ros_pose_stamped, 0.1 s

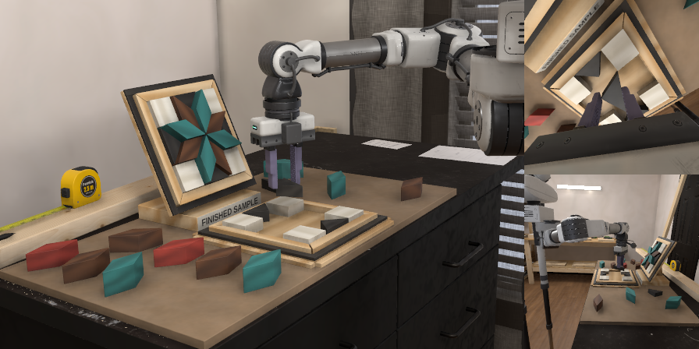R 657 12 108, 0 0 -100, -46 -89 0, 36. Base. Camera -95 1076 460, 58 -77 -25, -80 -59 -4
pose: {position: {x: 0.6565, y: 0.0116, z: 0.1082}, orientation: {x: 0.971, y: -0.238, z: 0.001, w: 0.001}}
gripper: {position: 0.0363}
base: {forward: 0.0000, left: 0.0000, turn_left: 0.000}

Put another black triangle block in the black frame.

pose: {position: {x: 0.6423, y: -0.0194, z: 0.0974}, orientation: {x: 0.987, y: -0.159, z: 0.000, w: 0.003}}
gripper: {position: 0.0285}
